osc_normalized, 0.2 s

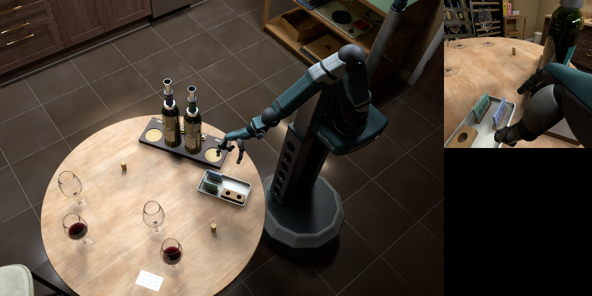R -51 -555 130, 36 -49 -79, -81 -59 0, 49, tips 15 3 125, 15 90 125, 6 44 74. Base. Camera 669 -1099 1451, -48 34 -81, 53 85 4

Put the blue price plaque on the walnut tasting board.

[-0.045, -0.162, -0.109, 0.014, 0.014, 0.002, -0.01, 0.000, 0.000, 0.000, 0.000, 0.000, 0.000, 0.000, 0.000, 0.000, 0.000, 0.000, 0.000]
